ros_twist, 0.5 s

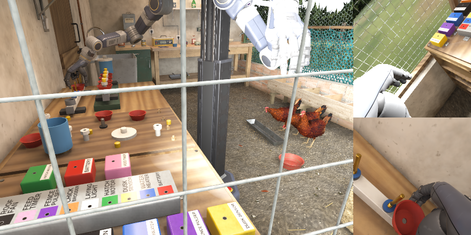R 500 -437 930, 0 0 -100, 94 -35 0, 60, tips 15 10 124, 24 86 125, 6 85 125, -9 41 58, -21 40 53. L 322 551 1110, 0 0 -100, -77 -64 0, 96, tips 15 12 123, 21 -106 124, 4 -106 125, -13 -107 122, -28 -104 102. Base. Camera 953 811 1221, -64 -67 -38, -72 69 -2

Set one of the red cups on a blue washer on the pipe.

right_twist: {linear: {x: 0.002, y: 0.002, z: 0.093}, angular: {x: 0.00, y: 0.00, z: 0.00}}
right_gripper: {position: 0.045}
right_thumb: {thumb_x: 0.000, thumb_y: 0.000, thumb_z: 0.000}
right_index: {index_x: 0.000, index_y: 0.000, index_z: 0.000}
right_middle: {middle_x: 0.000, middle_y: 0.000, middle_z: 0.000}
right_ring: {ring_x: -0.001, ring_y: 0.002, ring_z: -0.002}
right_little: {little_x: -0.001, little_y: 0.003, little_z: -0.002}
left_twist: {linear: {x: 0.000, y: 0.000, z: 0.000}, angular: {x: 0.00, y: 0.00, z: 0.00}}
left_gripper: {position: 0.096}
left_thumb: {thumb_x: 0.000, thumb_y: 0.000, thumb_z: 0.000}
left_index: {index_x: 0.000, index_y: 0.000, index_z: 0.000}
left_middle: {middle_x: 0.000, middle_y: 0.000, middle_z: 0.000}
left_ring: {ring_x: 0.000, ring_y: 0.000, ring_z: 0.000}
left_little: {little_x: 0.000, little_y: 0.000, little_z: 0.000}
cmd_vel: {linear: {x: 0.000, y: 0.000}, angular: {z: 0.000}}
